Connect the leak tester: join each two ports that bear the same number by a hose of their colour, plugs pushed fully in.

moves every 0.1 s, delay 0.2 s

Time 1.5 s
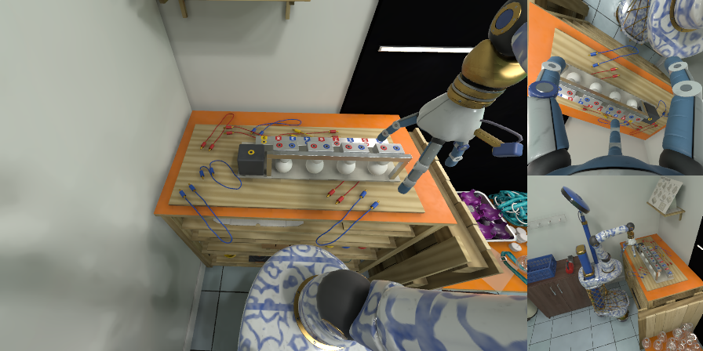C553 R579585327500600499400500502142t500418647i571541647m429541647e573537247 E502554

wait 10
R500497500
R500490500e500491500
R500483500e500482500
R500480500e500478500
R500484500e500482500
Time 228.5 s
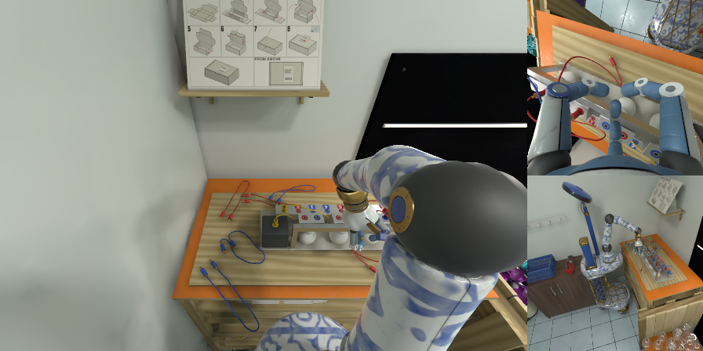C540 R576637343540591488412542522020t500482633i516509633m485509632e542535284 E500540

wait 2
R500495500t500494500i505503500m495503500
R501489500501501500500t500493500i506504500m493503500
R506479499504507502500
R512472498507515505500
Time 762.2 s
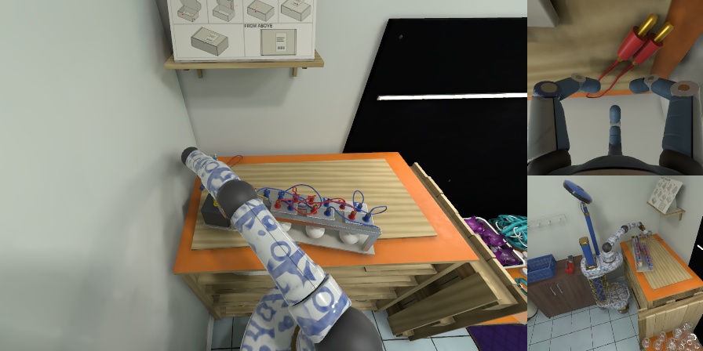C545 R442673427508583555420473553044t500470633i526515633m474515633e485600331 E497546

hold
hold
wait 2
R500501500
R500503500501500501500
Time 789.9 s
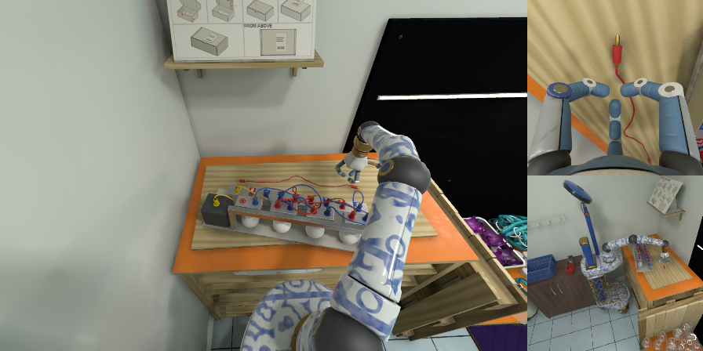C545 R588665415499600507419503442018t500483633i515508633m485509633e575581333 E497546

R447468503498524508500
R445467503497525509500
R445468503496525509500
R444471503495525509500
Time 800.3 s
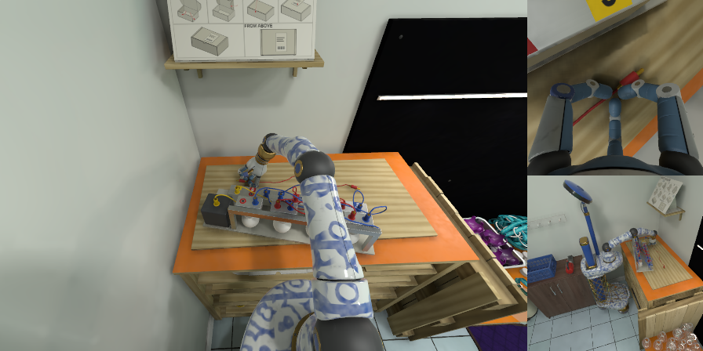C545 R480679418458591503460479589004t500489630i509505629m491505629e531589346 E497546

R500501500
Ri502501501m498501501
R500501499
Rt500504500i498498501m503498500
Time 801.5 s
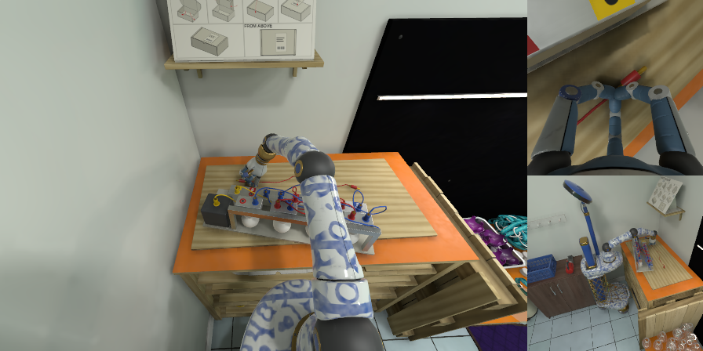C545 R481679418458591503460479589000t500493635i505503634m493504635e531589346 E497546

R500489500t500509494i492495493m510494493
R500484500t500507495i494496495m507495494
R500481500
R500482500
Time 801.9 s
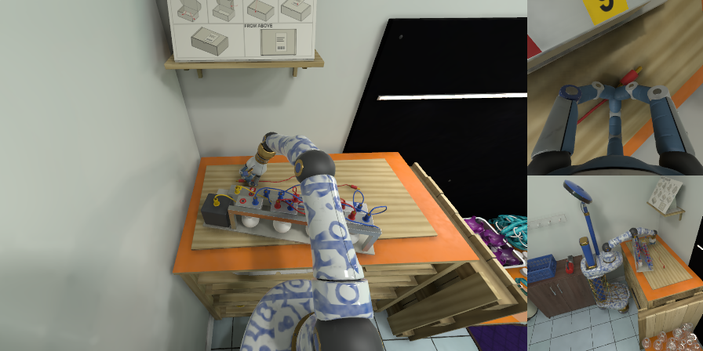C545 R480676418458591503460479589000t500493635i505503634m493504635e531587345 E497546

R500489500
hold
Rm507495495
hold
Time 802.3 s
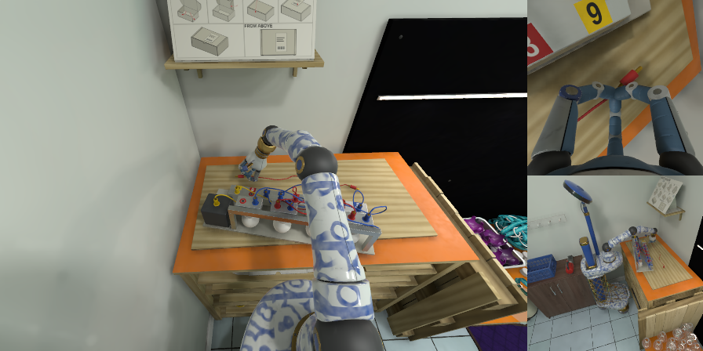C545 R480670418458591503460479589000t500493635i505503634m493504635e531584344 E497546

R500498499501501499500
R501492497505505497500
R501484492510511494500
R503472484513521487500m508495494
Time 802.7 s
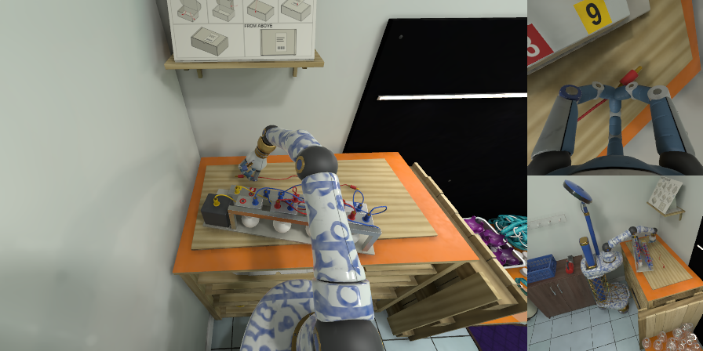C545 R480669418459591505462478590000t500493635i505503634m493504635e531580342 E497546

R505464477511528481500
R505465472501528476500t500508494i493495494m509495493
R505471472489527474500t500509494i492495493m510494492
R504480476480524472500i491494493
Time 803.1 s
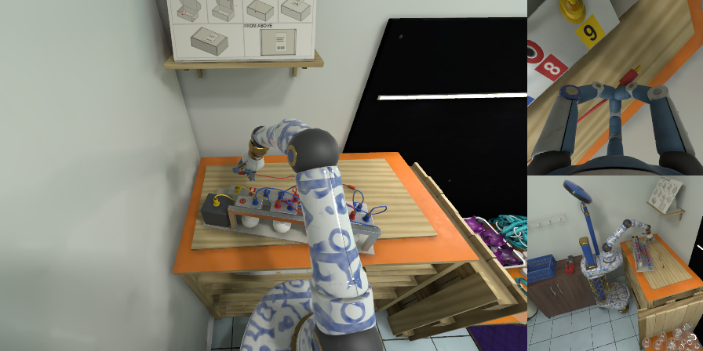C545 R483657411485595528485469594000t500493635i505503634m493504635e515559325 E497546

R504487477476521472500t500510493i490494492m511493491
R503492479477517474500i490493491m512492490
R503494481480514477500
R503496480483513479500
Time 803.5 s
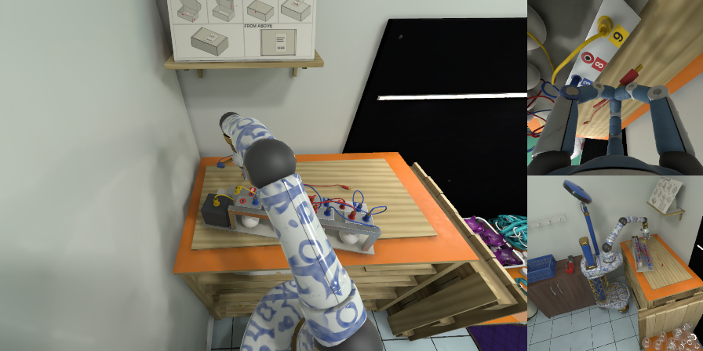C545 R487649400529596499511497599000t500493635i505504634m493505635e499574329 E497546

R505501474486510482500
R506505470489507486500
R505504476493504492500
R503503486
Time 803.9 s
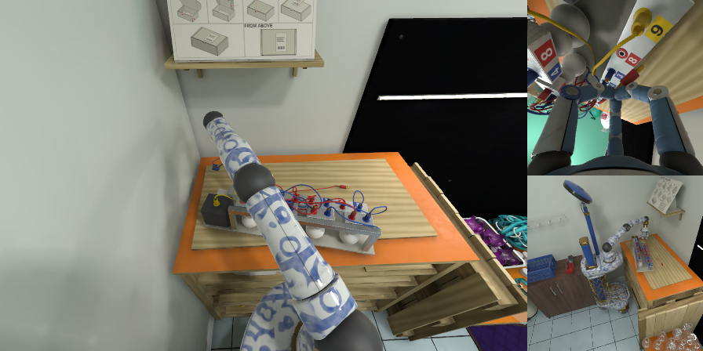C546 R489648389552581473529513595000t500493635i505504634m493505635e494591334 E497546

R502502494i491494492m511493491
Rt500507495i494496495m508495494
Rm507495495
hold
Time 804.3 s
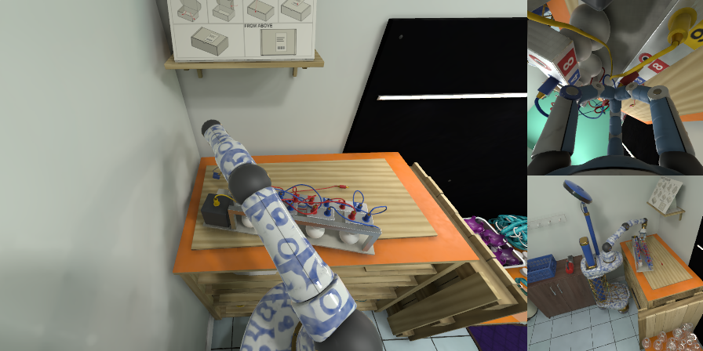C545 R490649384555578469532515594000t500493635i505504634m493505635e493588332 E497546

hold
hold
hold
R502507500
R503514500
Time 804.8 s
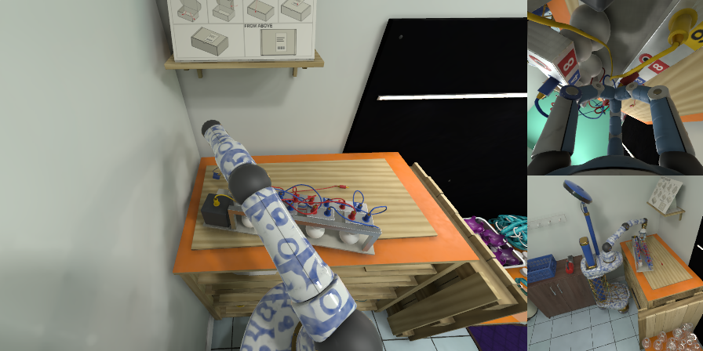C545 R490649384555578469532516594000t500493635i505504634m493505635e493588332 E497546

R502511500
hold
R500500500
hold
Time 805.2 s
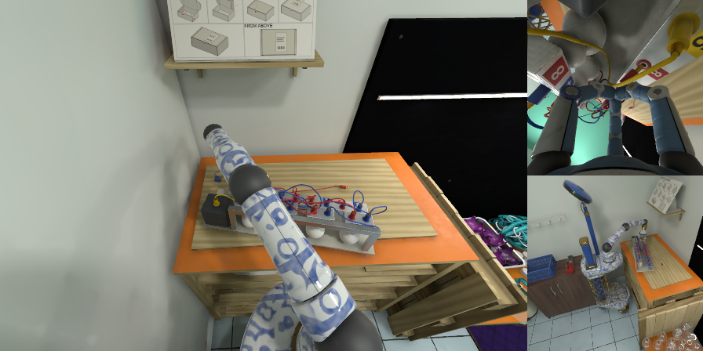C545 R491653384555577468532516594000t500493635i505504634m493505635e493589333 E497546

hold
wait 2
R501502500
R502503501
R503503501
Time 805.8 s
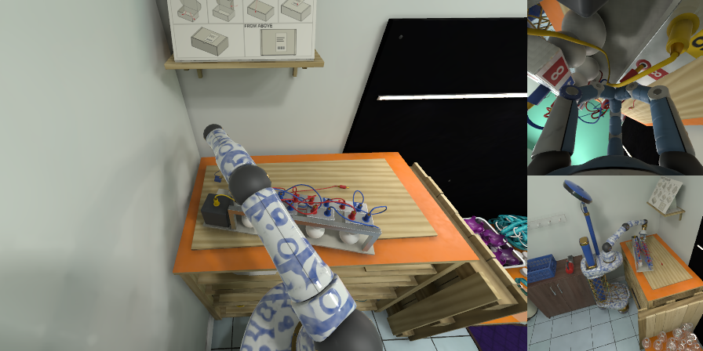C545 R491653384555578469532515594000t500493635i505504634m493505635e493589333 E497546

R503502501
R501502501501500501500
R498502502502500502500
R496500503503500503500
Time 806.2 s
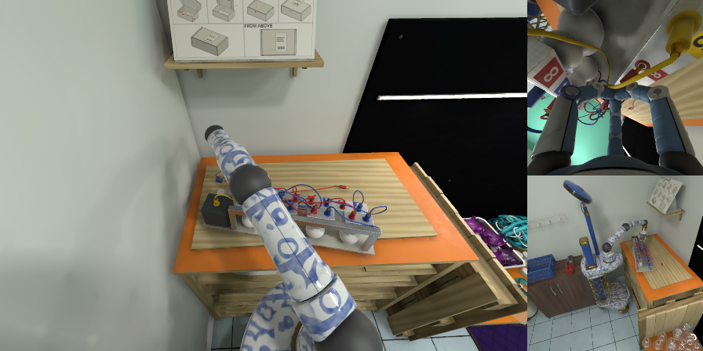C545 R492655385555578469532515594000t500493635i505504634m493505635e493589333 E497546

R496499503504499504500m508495494
R495499504505498505500i493495494m509494493
R494499505506498506500t500508494i492495493
R493499506506499507500t500509494i491494493m511493492
